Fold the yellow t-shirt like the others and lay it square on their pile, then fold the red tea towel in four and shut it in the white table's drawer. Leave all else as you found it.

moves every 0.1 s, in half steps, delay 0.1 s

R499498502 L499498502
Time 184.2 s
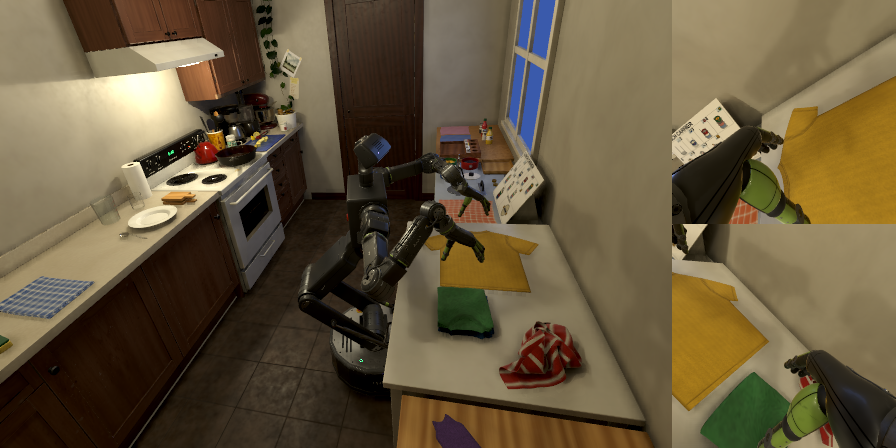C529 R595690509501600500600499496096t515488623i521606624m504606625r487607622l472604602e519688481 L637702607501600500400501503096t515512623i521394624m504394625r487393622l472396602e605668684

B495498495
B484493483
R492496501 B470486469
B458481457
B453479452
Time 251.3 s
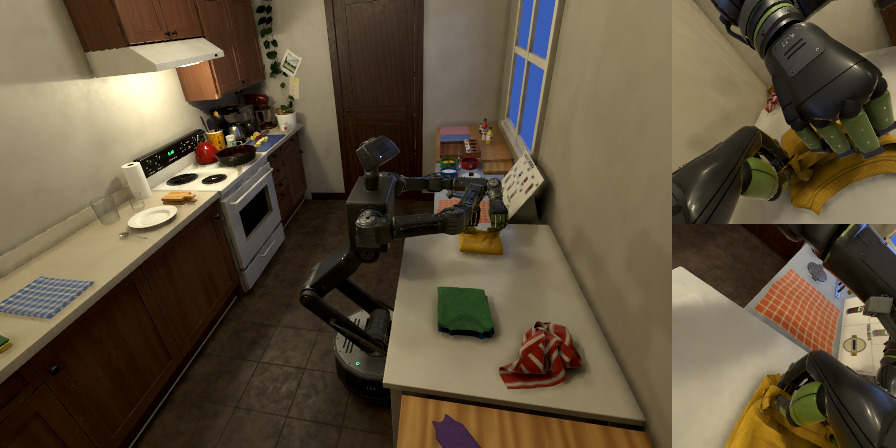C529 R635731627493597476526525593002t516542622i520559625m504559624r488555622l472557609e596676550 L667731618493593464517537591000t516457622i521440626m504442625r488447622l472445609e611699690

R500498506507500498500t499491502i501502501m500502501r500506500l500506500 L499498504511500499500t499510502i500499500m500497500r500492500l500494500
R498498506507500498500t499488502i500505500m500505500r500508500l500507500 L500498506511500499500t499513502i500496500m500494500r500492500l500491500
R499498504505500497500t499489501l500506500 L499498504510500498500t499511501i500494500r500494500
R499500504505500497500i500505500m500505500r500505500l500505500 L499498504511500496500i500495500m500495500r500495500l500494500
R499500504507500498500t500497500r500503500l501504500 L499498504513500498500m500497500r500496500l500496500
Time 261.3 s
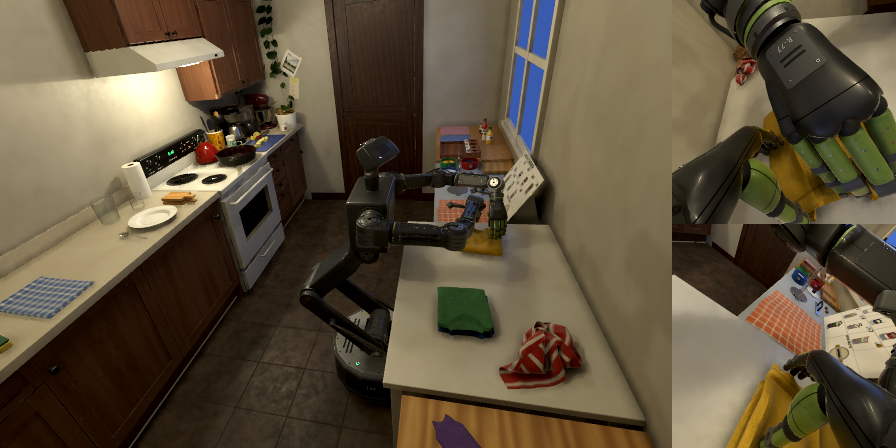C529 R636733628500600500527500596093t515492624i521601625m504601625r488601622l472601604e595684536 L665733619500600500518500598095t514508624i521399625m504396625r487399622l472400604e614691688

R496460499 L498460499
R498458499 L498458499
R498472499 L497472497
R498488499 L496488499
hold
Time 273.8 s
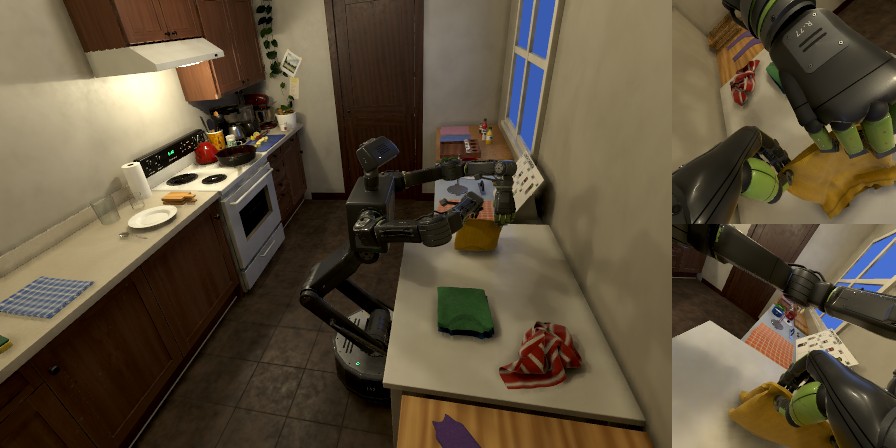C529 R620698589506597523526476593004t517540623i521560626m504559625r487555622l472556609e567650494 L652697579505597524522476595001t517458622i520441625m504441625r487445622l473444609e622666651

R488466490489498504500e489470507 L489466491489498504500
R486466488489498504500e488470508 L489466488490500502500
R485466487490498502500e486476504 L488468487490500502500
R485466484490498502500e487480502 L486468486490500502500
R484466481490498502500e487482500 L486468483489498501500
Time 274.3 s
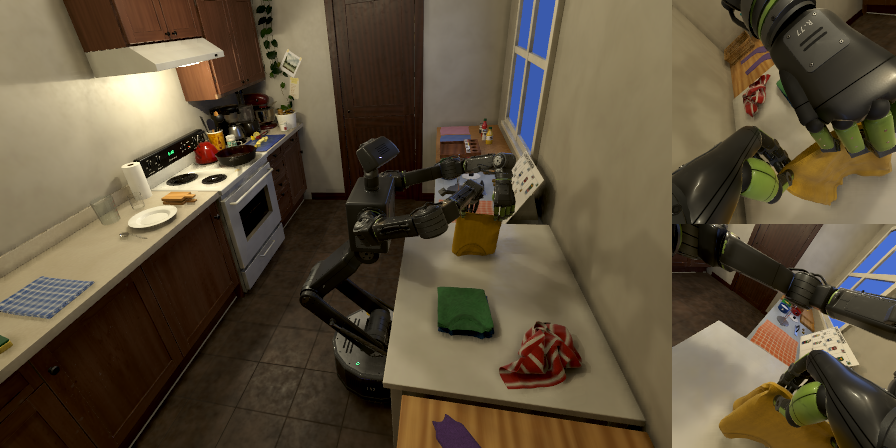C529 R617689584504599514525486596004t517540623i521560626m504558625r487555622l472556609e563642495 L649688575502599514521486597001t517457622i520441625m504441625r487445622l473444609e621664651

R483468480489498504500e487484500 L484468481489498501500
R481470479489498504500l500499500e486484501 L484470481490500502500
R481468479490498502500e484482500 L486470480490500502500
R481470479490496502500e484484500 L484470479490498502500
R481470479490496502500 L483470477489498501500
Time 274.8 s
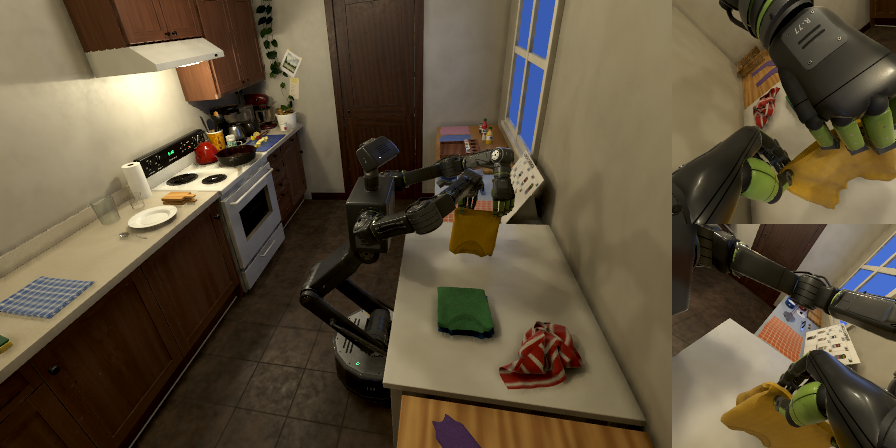C529 R613681578501600504524495597004t517540623i521560626m504558625r487555622l472555609e559637495 L645680569501600504521496598001t517457622i520441625m504441625r487445622l473444609e621662650

R480472477489498504500 L483472477487500502500
R481472476490498502500r500498500 L484474479490500502500
R488484487493498502500i499488496m501495498 L490484487
R494494498 L495492496497500500500
hold
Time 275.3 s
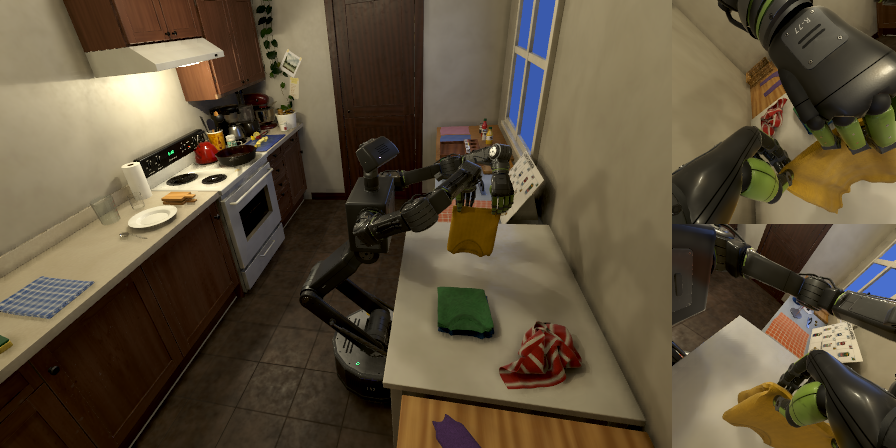C529 R610675572499600497522503598004t517540623i521560626m504558625r487555622l472555609e555635495 L642675563499600497520503598001t517457622i520441625m504441625r487445622l473444609e620660648

hold
hold
hold
hold
R497498500i500488496
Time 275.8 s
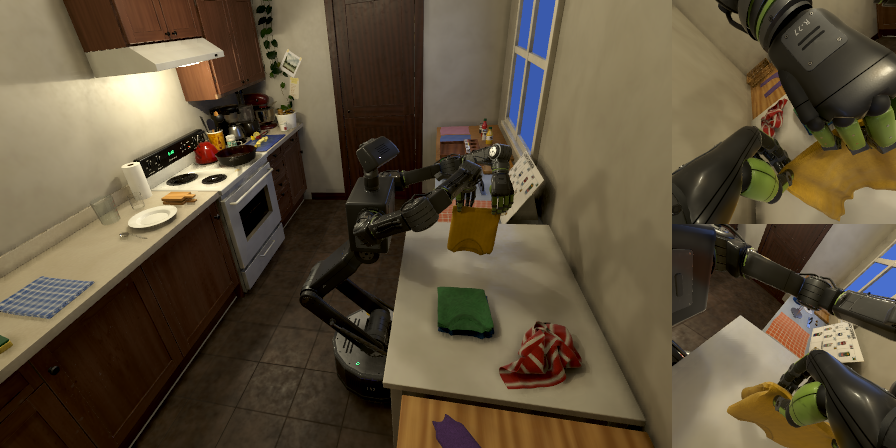C529 R610675572499600497522503598004t517540623i520560626m504558625r487555622l472555609e555634495 L642675563499600497520504598001t517457622i520441625m504441625r487445622l473444609e620661648

hold
hold
hold
hold
hold
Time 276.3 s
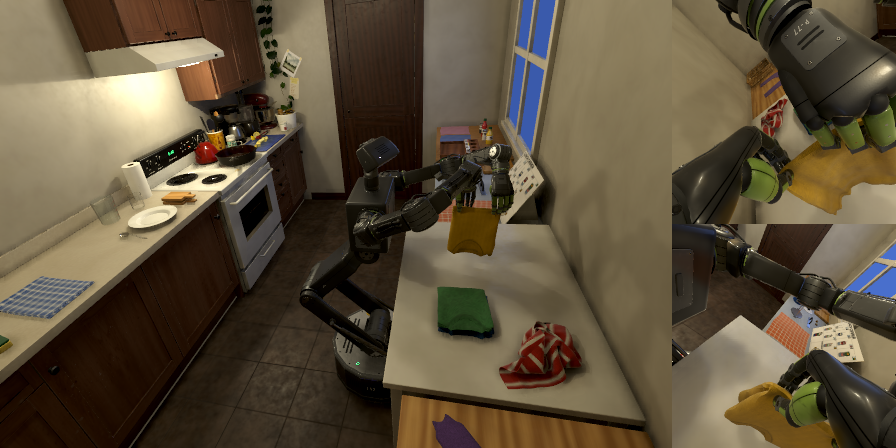C529 R610675572499600497522503598004t517540623i521560626m504558625r487555622l472555609e555634495 L642675563499600497520504598001t517457622i520441625m504441625r487445622l473444609e620661648

hold
hold
hold
hold
hold
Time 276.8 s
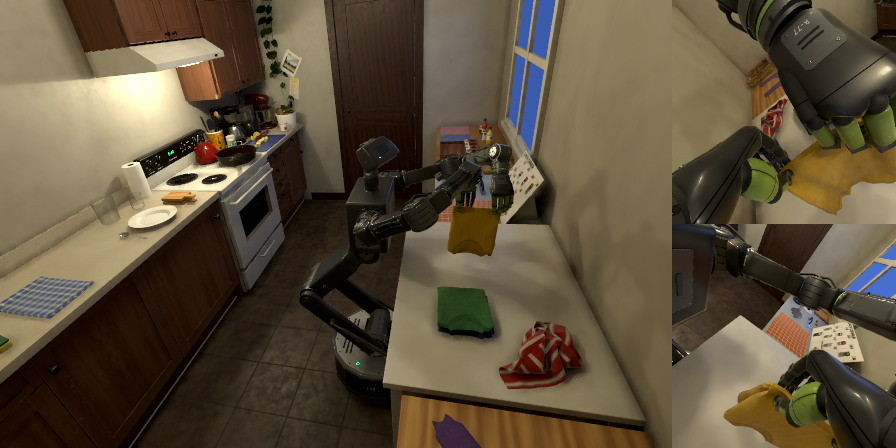C529 R610675572499600497522503598004t517540623i521560626m504558625r487555622l472555609e555634495 L642675563499600497520504598001t517457622i520441625m504441625r487445622l473444609e620661648

hold
hold
hold
hold
hold
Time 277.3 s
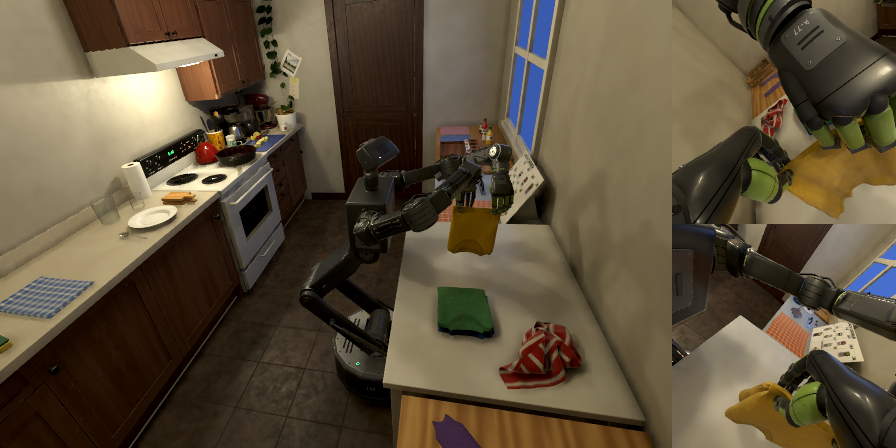C529 R610675572499600497522503598004t517540623i521560626m504558625r487555622l472555609e555634495 L642675563499600497520504598001t517457622i520441625m504441625r487445622l473444609e620661648

hold
hold
hold
hold
hold
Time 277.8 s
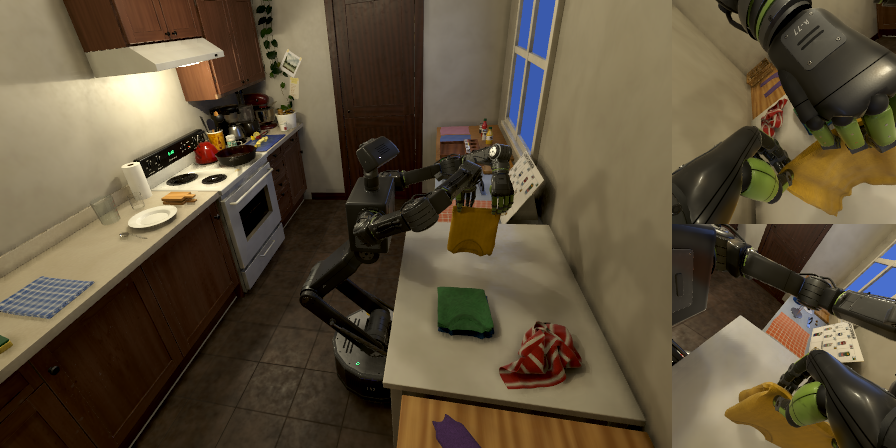C529 R610675572499600497522503598004t517540623i521560626m504558625r487555622l472555609e555634495 L642675563499600497520504598001t517457622i520441625m504441625r487445622l473444609e620661648

hold
hold
B500496500
B498489500
B497480500
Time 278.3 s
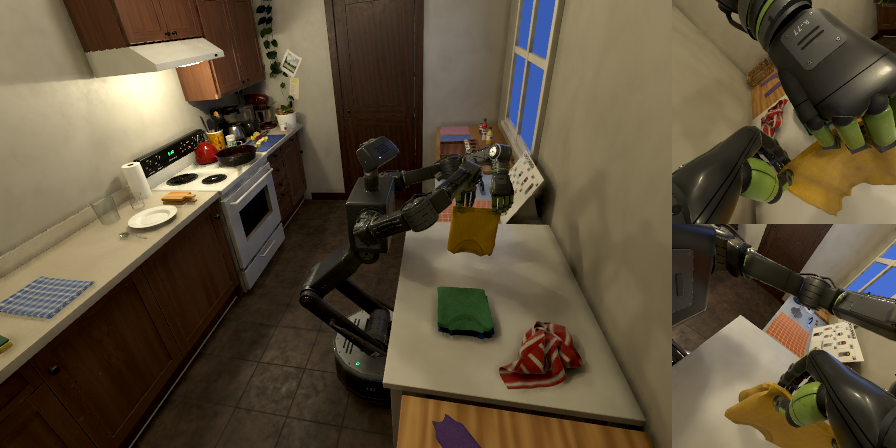C529 R610675572499600496522504598004t517540623i521560626m504558625r487555622l472555609e555634494 L642675563499600496520504598001t517457622i520441625m504441625r487445622l473444609e620661647

B496470500
B495461500
B493454500
B493449500
R496498502 B492444501
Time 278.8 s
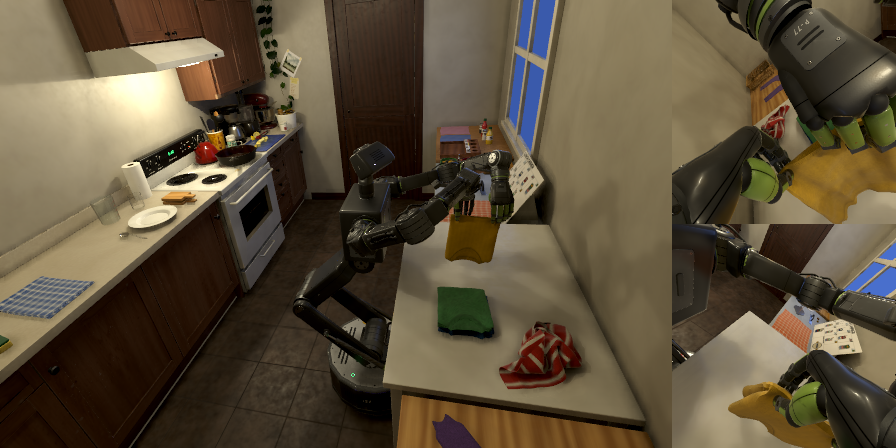C529 R602675553499600497522504598004t517540623i521559626m504558625r487555622l472555609e548635478 L634675544499600496520504598001t517457622i520441625m504441625r487445622l473444609e614661631

B492441501
B492439500
B491438500
B491438500
B492441500
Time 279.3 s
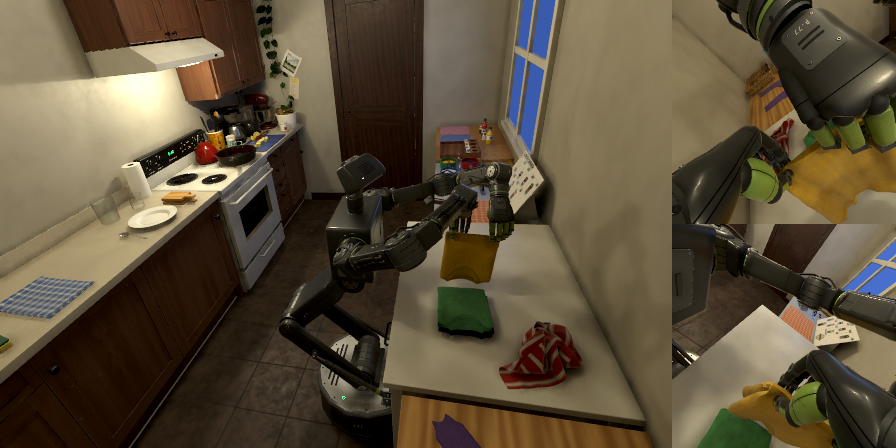C529 R590676522499600497522503598004t517540623i521559626m504558625r487555623l472555609e537634448 L622675513499600497520504598001t517457622i520441625m504441625r487446622l473444609e601661601

B493445500
B493450500
B494457501
B495464501
B496472500
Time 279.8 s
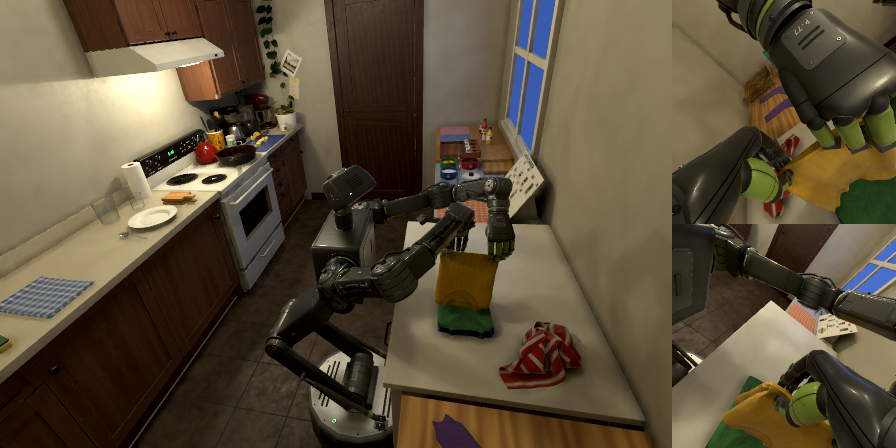C529 R579676496499600497521503598004t517540623i521560626m504558625r487555622l472555609e526634421 L612675487499600497520503598001t517457622i520441625m504441625r487445622l473444609e591661574

B497481500
B498491500
hold
hold
hold
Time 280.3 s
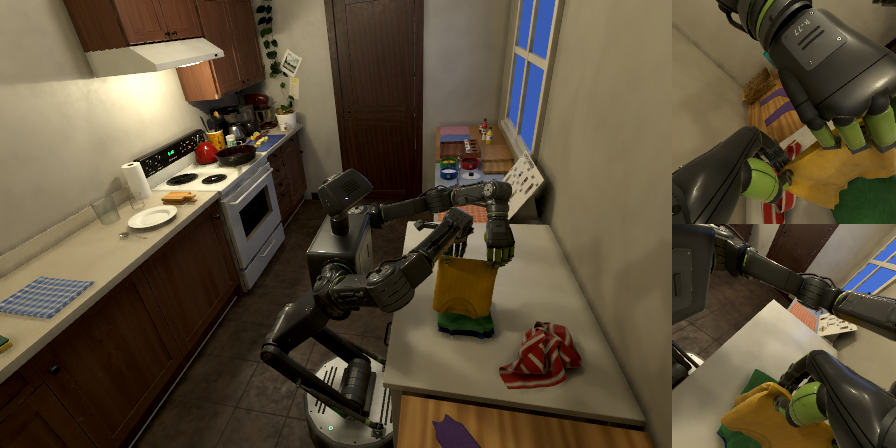C529 R577675490499600497521503598004t517540623i521560626m504558625r487555622l472555609e523634413 L609675482499600497520504598001t517457622i520441625m504441625r487445622l473444609e587661566

hold
hold
hold
hold
hold
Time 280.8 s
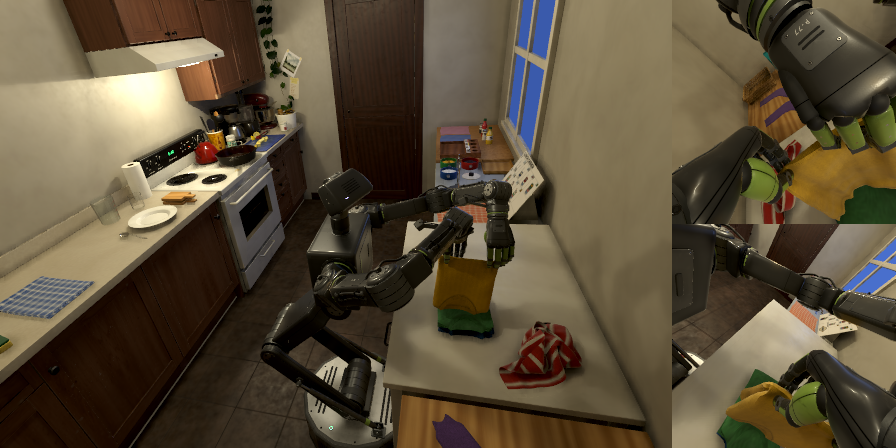C529 R577675490499600497521503598004t517540623i521559626m504558625r487555622l472555609e523634413 L609675481499600497520503598001t517457622i520441625m504441625r487445622l473444609e587661566

hold
hold
hold
hold
hold
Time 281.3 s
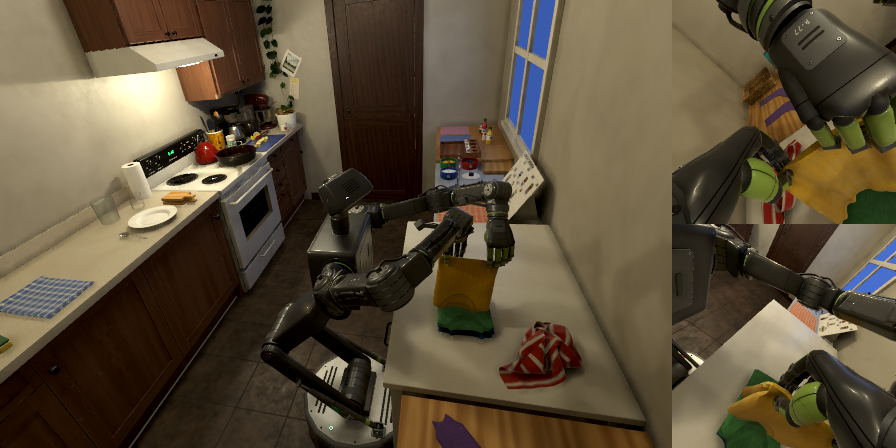C529 R577675490499600497521503598004t517540623i521559626m504558625r487555623l472555609e523634413 L609675481499600497520504598001t517457622i520441625m504441625r487445622l473444609e587661566

hold
hold
hold
hold
hold
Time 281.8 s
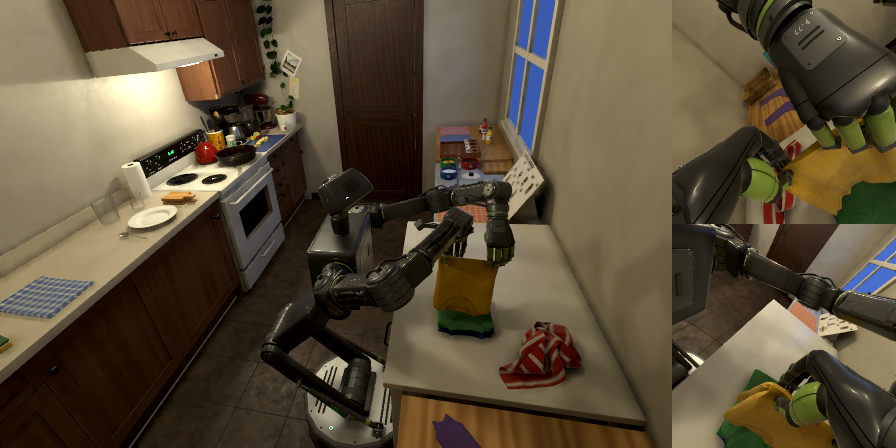C529 R577675490499600497521503598004t517540623i521559626m504558625r487555622l472555609e523634413 L609675482499600497520504598001t517457622i520441625m504441625r487445622l473444609e587661566

hold
hold
hold
hold
hold
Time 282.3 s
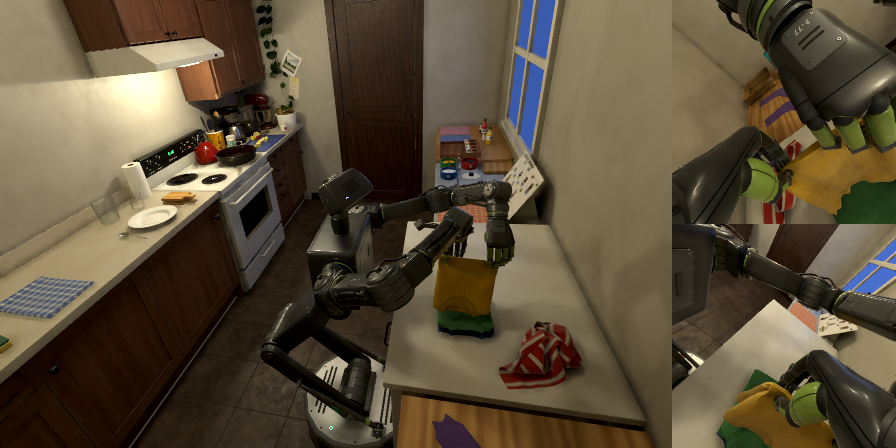C529 R577675490499600497521503598004t517540623i521560626m504558625r487555622l472555609e523634413 L609675482499600497520504598001t517457622i520441625m504441625r487445622l473444609e587661566

hold
hold
hold
hold
hold
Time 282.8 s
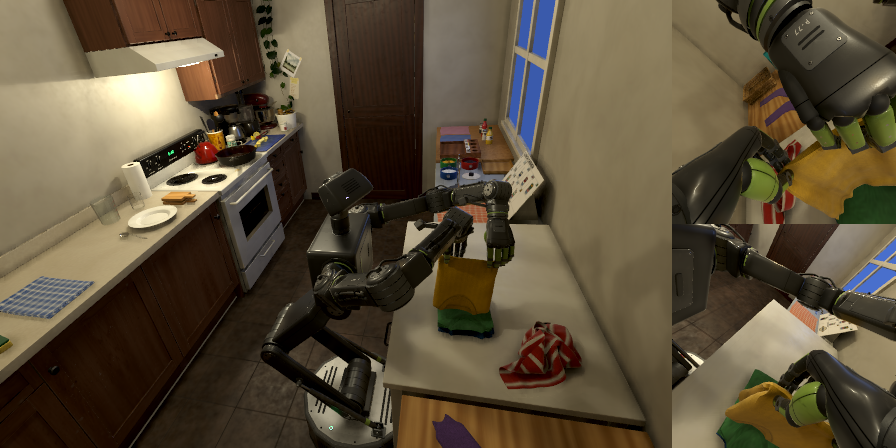C529 R577675490499600497521503598004t517540623i521560626m504558625r487555623l472555609e523634413 L609675482499600497520504598001t517457622i520441625m504441625r487445622l473444609e587661566

hold
hold
hold
hold
hold
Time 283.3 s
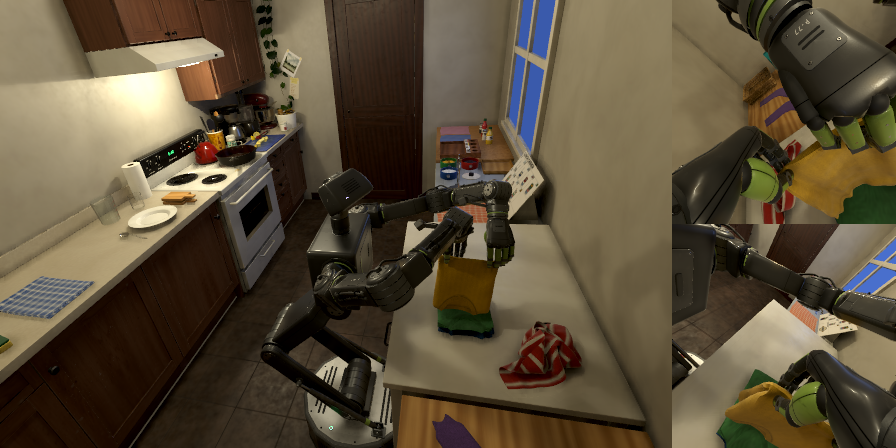C529 R577675490499600497521503598004t517540623i521560626m504558625r487555623l472555609e523634413 L609675482499600497520504598001t517457622i520441625m504441625r487445622l473444609e587661566

hold
hold
hold
hold
hold
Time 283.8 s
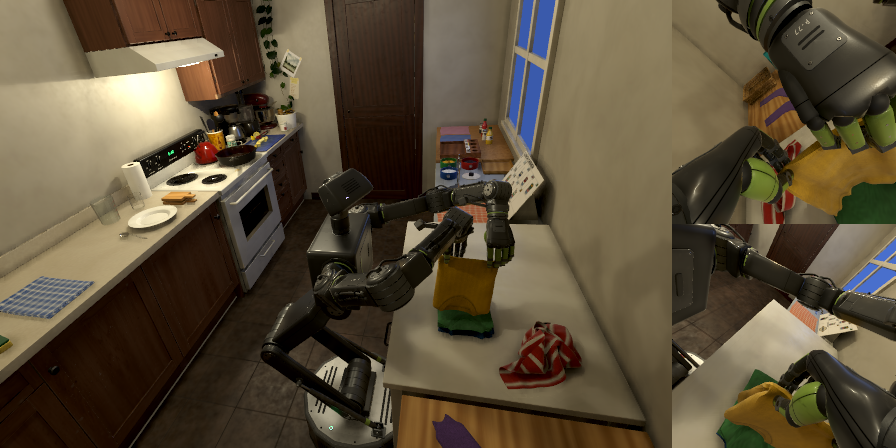C529 R577675490499600497521503598004t517540623i521559626m504558625r487555622l472555609e523634413 L609675482499600497520504598001t517457622i520441625m504441625r487445622l473444609e587661566

hold
hold
hold
hold
hold
hold
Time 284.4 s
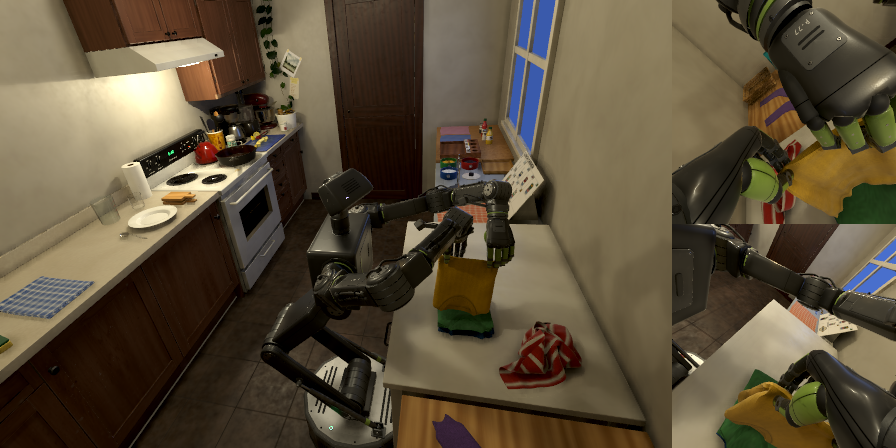C529 R577675490499600497521503598004t517540623i521560626m504558625r487555622l472555609e523634413 L609675482499600497520504598001t517457622i520441625m504441625r487445622l473444609e587661566

R496498480 L496498480
R491500461497500500500 L491498461497500500500
R489500451496498502500 L489500451497500500500
R488500453496498502500 L491500453497500500500
R491500458496500499500e479508482 L493500459496500499500
